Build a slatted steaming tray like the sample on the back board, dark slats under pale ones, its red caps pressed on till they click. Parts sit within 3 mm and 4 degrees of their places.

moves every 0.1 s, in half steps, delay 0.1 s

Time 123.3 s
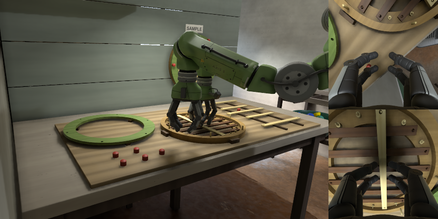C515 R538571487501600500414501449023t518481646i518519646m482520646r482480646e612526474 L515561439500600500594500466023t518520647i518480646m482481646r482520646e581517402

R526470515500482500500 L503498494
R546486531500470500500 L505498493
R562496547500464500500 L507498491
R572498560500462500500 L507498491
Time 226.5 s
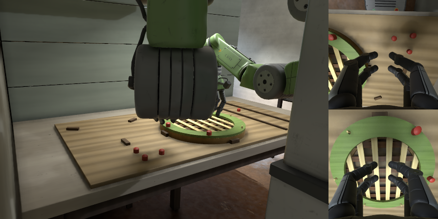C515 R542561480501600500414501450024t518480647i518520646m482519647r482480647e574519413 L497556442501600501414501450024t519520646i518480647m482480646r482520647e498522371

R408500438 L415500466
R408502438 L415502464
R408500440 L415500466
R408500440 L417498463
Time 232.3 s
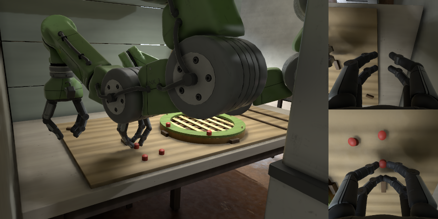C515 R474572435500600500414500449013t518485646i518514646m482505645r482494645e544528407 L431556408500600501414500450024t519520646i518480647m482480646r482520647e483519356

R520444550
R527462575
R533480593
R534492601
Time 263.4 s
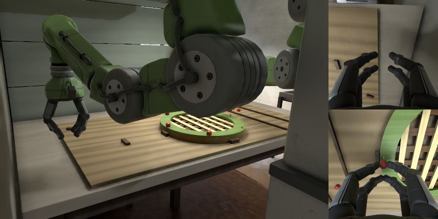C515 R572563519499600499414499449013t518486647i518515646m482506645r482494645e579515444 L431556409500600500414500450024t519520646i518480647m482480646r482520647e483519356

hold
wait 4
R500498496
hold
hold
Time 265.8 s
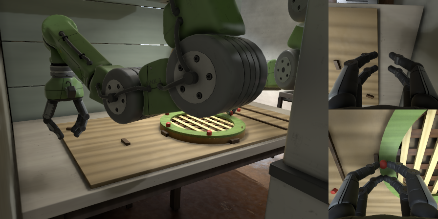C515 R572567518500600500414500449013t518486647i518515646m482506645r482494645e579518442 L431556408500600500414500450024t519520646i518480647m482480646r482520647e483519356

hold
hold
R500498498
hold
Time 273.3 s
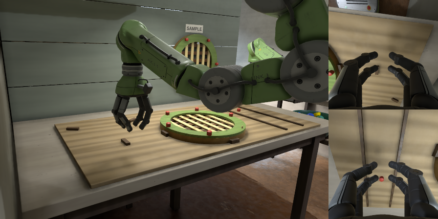C515 R610562550500600500418500442024t518480647i518520647m482520646r482480646e620515475 L474556426500600500418500442024t519520646i518480647m482480646r482520647e530519379

R466498556
R457500576
R459500575
R465506561502500500500
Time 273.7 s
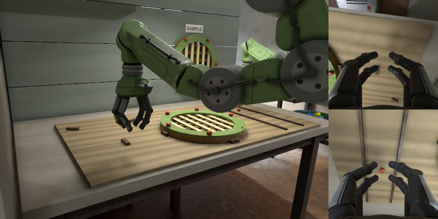C515 R603562561500600499418499442024t518480647i518520647m482520646r482480646e616509486 L474556426500600501418500442024t519520646i518480647m482480646r482520647e530519379

R480520533
R493532511
R500538498
R502530498
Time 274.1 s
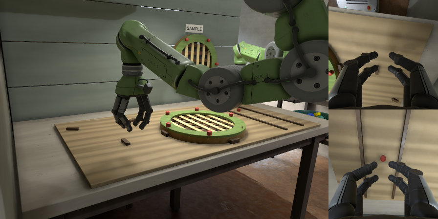C515 R598566570500600499418500442024t518480647i518520647m482520646r482480646e613503494 L474556426500600500418500442024t519520646i518480647m482480646r482520647e530519379

R502518498
hold
hold
hold
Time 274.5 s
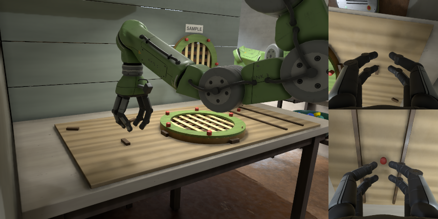C515 R599571570500600500418500442024t518480647i518520647m482520646r482480646e613505494 L474556426500600500418500442024t519520646i518480647m482480646r482520647e530519379

hold
hold
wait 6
R500510496
R500522496
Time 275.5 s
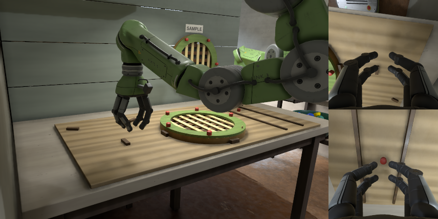C515 R599571570500600500418500442024t518480647i518520647m482520646r482480646e613506494 L474556426500600500418500442024t519520646i518480647m482480646r482520647e530519379

R500524496
R500518498
R502512496
R502504496
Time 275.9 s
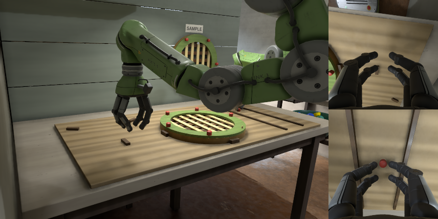C515 R598576570500600500418500442024t518480647i518520647m482520646r482480646e613507494 L474556426500600500418500442024t519520646i518480647m482480646r482520647e530519379

hold
R500498498
hold
hold
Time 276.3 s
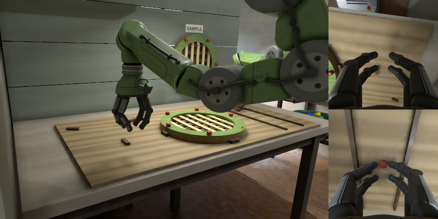C515 R598577570500600500418500442024t518480647i518520647m482520646r482480646e613507494 L474556426500600500418500442024t519520646i518480647m482480646r482520647e530519379

Rt500503500i500497500m500498500r500502500
Rt500505500i500495500m500496500r500504500
Rt500505500
Rt500505500i500495500m500496500r500504500
Rt500502500i500498500m500496500r500504500
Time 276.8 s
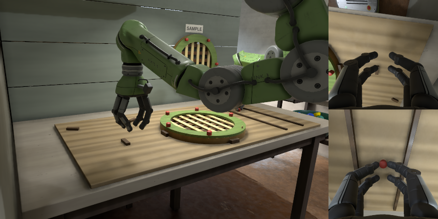C515 R598577570500600500418500442016t518484647i518516647m482517646r482483646e613507494 L474556426500600500418500442024t519520646i518480647m482480646r482520647e530519379

Rt500499500i500500499m500496501r500504501
Ri500500499m500496500r500504500
Rm500495500r500505500
Rm500494500r500506500
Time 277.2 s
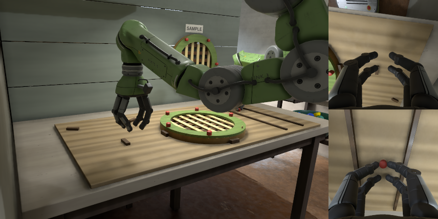C515 R598577570500600500418500442017t518484647i518517646m482512647r482488647e613507494 L474556426500600500418500442024t519520646i518480647m482480646r482520647e530519379

Rt500501500m500495500r500505500
Rm500495500r500505500
Rt500504499i500497499m500497498r500503498
Rt500507497i500491497m500492496r500508496
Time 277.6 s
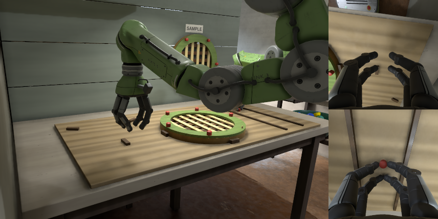C515 R598577570500600500418500442017t518484647i518517646m482507647r482493647e613507494 L474556426500600500418500442024t519520646i518480647m482480646r482520647e530519379

Rt500510496i500486495m500488493r500512493
R502496496m500488494r500512494
R502480496
R500462496
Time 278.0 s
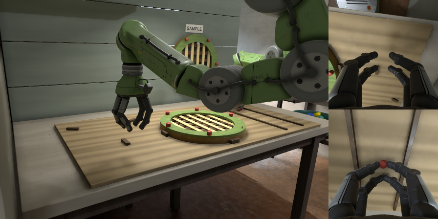C515 R599576569500600500418500442013t518486646i518515646m482506645r482494645e613507494 L474556426500600500418500442024t519520646i518480647m482480646r482520647e530519379

R496440486
R490434467
R481444438
R473464409
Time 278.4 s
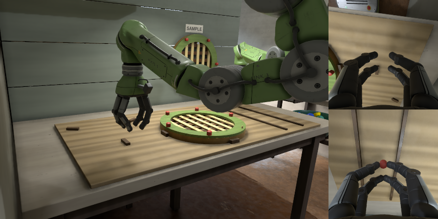C515 R597564565500600501418500442013t518486646i518515646m482506645r482494645e613507491 L474556426500600500418500442024t519520646i518480647m482480646r482520647e530519379

R467482393
R465494387
R464500385
R464502385
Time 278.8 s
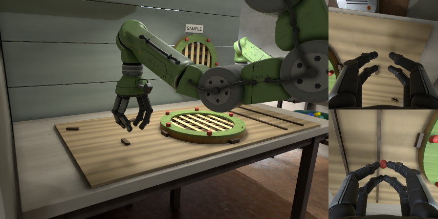C515 R591561543500600501418501442013t518486646i518515646m482506645r482494645e612517473 L474556426500600500418500442024t519520646i518480647m482480646r482520647e530519379

R465500387
R467500387
R467500387
R466502385
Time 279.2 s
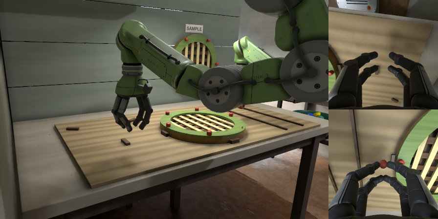C515 R584561520500600501418501442013t518486646i518515646m482506645r482494645e613523455 L474556426500600500418500442024t519520646i518480647m482480646r482520647e530519379

R464502385
R465500387
R467500387
R469502391
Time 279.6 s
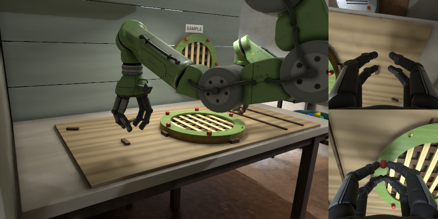C515 R577561496500600501418501442013t518486646i518515646m482506645r482494645e617525438 L474556426500600500418500442024t519520646i518480647m482480646r482520647e530519379

R473504405
R477504424
R487506455
R496510480
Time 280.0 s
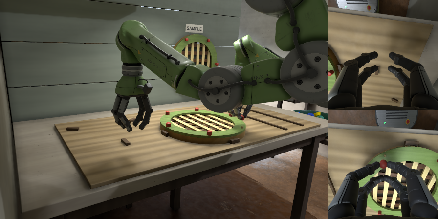C515 R571561478500600501418501442013t518486646i518515646m482506645r482494645e622527427 L474556426500600500418500442024t519520646i518480647m482480646r482520647e530519379

hold
hold
hold
hold
hold
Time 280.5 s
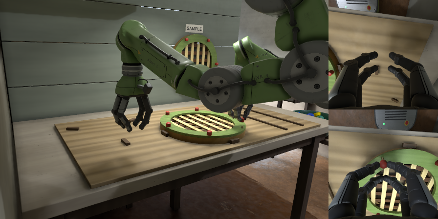C515 R571563477500600500418500442013t518486646i518515646m482506645r482494645e622528427 L474556426500600501418500442024t519520646i518480647m482480646r482520647e530519379

hold
R500500500
hold
R502500500
hold
R502500498
hold
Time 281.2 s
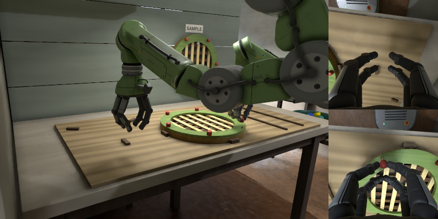C515 R571563477500600500418500442013t518486646i518515646m482506645r482494645e622528427 L474556426500600501418500442024t519520646i518480647m482480646r482520647e530519379

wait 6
R504500498
R507502495
R507508495
R505510495e505504493
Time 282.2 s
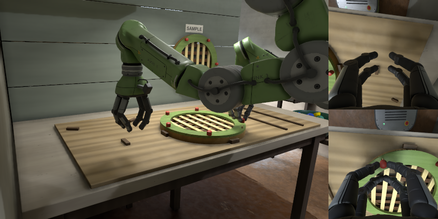C515 R572563476500600500418500442013t518486646i518515646m482506645r482494645e623528426 L474556426500600500418500442024t519520646i518480647m482480646r482520647e530519379

R504510498e505502495
R502510498e504500498
R502508500e502502498
R502506500e502500498
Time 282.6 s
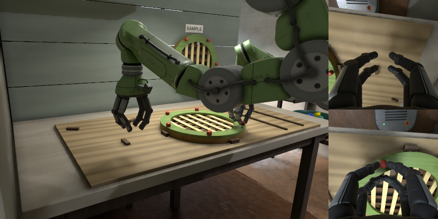C515 R572566476500600500418500442013t518486646i518515646m482506645r482494645e624529425 L474556426500600500418500442024t519520646i518480647m482480646r482520647e530519379

R500506498e502500498
R502504498e502498498
R502504498e502498498
R502502500e502494498 Le500502500
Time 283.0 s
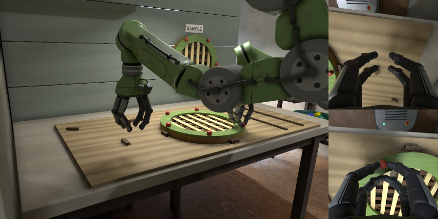C515 R572567476500600500418500442013t518486646i518515646m482506645r482494645e624529425 L474556426500600500418500442024t519520646i518480647m482480646r482520647e530519379

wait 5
Ri500486495
hold
hold
R502502498t500504499i500493498m500494498r500506498
R502504498t500501500i500501500m500499500r500501500
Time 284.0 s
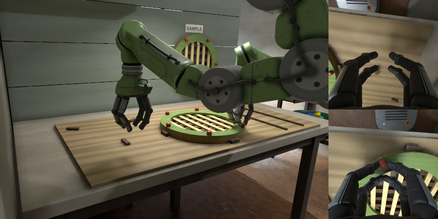C515 R572567476500600500418500442013t518486646i518515646m482506645r482494645e624528425 L474556426500600501418500442024t519520646i518480647m482480646r482520647e530519379

Rt500499500m500501500r500499500
Rt500499500i500502500m500501500r500499500
R500490500t500498499i500502499m500502499r500498499
R502480500t500497499m500503499r500497499
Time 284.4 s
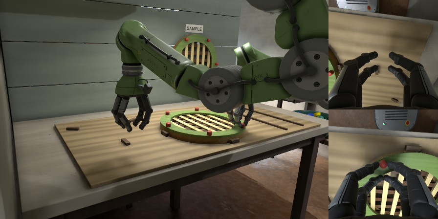C515 R572568476500600500418500442017t518484647i518517646m482507646r482493646e625528425 L474556426500600500418500442024t519520646i518480647m482480646r482520647e530519379

R508478503t500495500i500505500m500510500r500490500
R515482506t500497501i500503501m500511501r500489501
R520492512i500501501
R520500514
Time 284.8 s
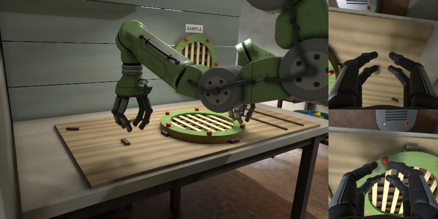C515 R573564477500600500418500442025t518480646i518521646m482515646r482485646e625526425 L474556426500600501418500442024t519520646i518480647m482480646r482520647e530519379

R515510506m500502500
R506514499r500499500
R502518498
R502520496
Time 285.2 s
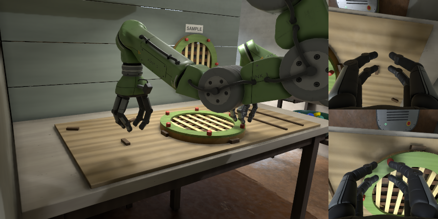C515 R576565479500600500418500442024t518480647i518519646m482519646r482481646e625526424 L474556426500600500418500442024t519520646i518480647m482480646r482520647e530519379

R502526496
R504530496i500503502
Ri500505504
Ri500507506
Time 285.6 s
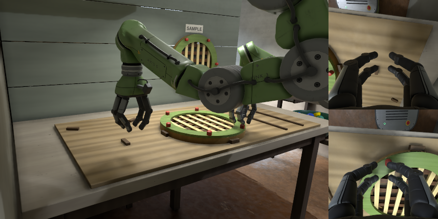C515 R575567478499600500418499442019t518480647i518515642m482520646r482480646e625528425 L474556425500600501418500442024t519520646i518480647m482480646r482520647e530519379

R510524499i500509508
Ri500510508
R510520501t500497499i500515509m500504500r500496500 Lt500503500i500497500m500497500r500503500
R510498503t500491500i500524509m500509501r500491501 Lt500509500i500492500m500491500r500509500
R509472505t500486500i500533507m500514500r500486500 Lt500514500i500486500m500486500r500514500
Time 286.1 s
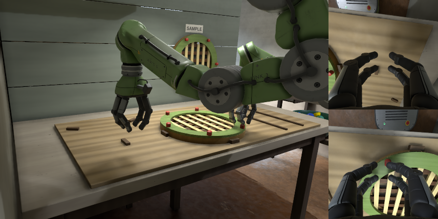C515 R575567478499600499418499443020t518479647i518515642m482520646r482480646e625528425 L474556426500600501418500442025t519521646i518479647m482480646r482520647e530519379

R504450504t500486500i500538503m500515500r500485500 Lt500515500i500485500m500485500r500515500
R500438502i500517499
R502456496i500497497
Ri500489498 Lt500501500
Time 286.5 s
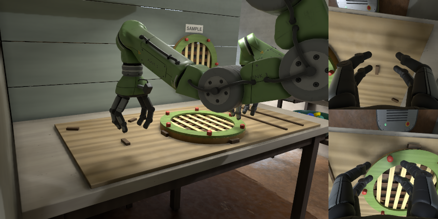C515 R576558480500600500418500442070t518464647i518550649m482536647r482464647e624521425 L474556426500600500418500442056t519537646i518464647m482464647r482536647e530519379

Ri500491498
hold
hold
Ri500499500
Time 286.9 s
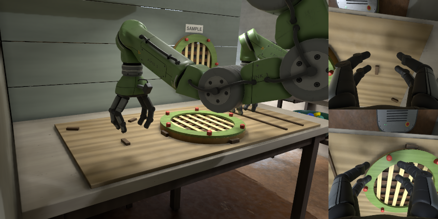C515 R576556479500600500418500442061t518462647i518539647m482538646r482462647e624520425 L474556426500600501418500442059t519538646i518463647m482463646r482537647e530519379

L504498498
hold
hold
hold
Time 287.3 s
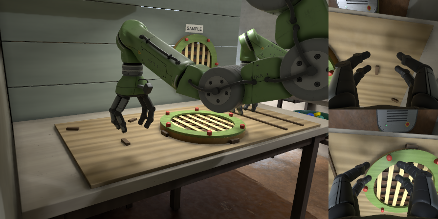C515 R576556479500600500418500442060t518462647i518538647m482538646r482462647e624520425 L474556426500600501418500442059t519538646i518462647m482463646r482537647e530519379

R500498500e498502502 Le498500502
R500490500e498494502 L502490500
R502474500e500474500 L502472500e498474502
R502458498e500458500 L502458500e500458500
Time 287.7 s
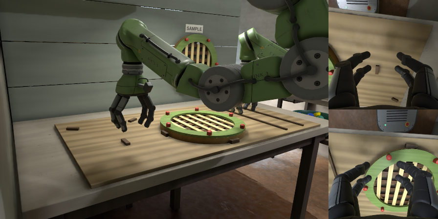C515 R576555479500600500418500442060t518462647i518538647m482538646r482462647e624519425 L474554426500600500418500442059t519538646i518462647m482463646r482537647e530518379

R502454498e500454500 L502452498e500452500
R502460498e500460500 L502458498e500460500
R502472500 L502472498e500474500
hold
